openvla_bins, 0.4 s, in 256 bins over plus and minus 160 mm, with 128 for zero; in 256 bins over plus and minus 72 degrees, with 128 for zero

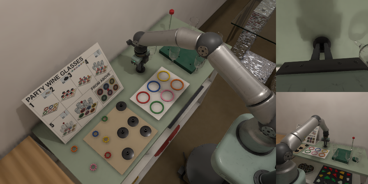R 15 -146 1209, 1 52 85, 63 -66 40, 12. Camera 976, -1 -53 -85

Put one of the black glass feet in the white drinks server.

165 123 90 127 131 133 16
